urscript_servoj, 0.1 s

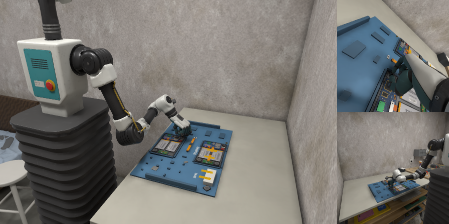R joints -3 21 100 -16 -97 89, 340 -448 25, 0 0 -100, 0 -100 0, 3, tips 18 33 107, 18 57 108, 7 46 62, -10 42 56, -22 41 51. Torso joints 458. Base. Camera -761 -780 682, 86 32 -40, 36 -93 0
servoj([-0.0605, 0.3681, 1.7482, -0.2827, -1.6927, 1.5580])
rq_move(246)
set_thumb([0.018, 0.033, 0.107])
set_index([0.018, 0.057, 0.108])
set_middle([0.007, 0.046, 0.062])
set_ring([-0.010, 0.042, 0.056])
set_little([-0.022, 0.041, 0.051])
set_torso([0.458])
set_base([0.000, 0.000, 0.0000])

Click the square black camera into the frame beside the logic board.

servoj([-0.0878, 0.3733, 1.7613, -0.2786, -1.6526, 1.5952])
rq_move(255)
set_thumb([0.019, 0.044, 0.101])
set_index([0.020, 0.046, 0.102])
set_little([-0.021, 0.041, 0.051])
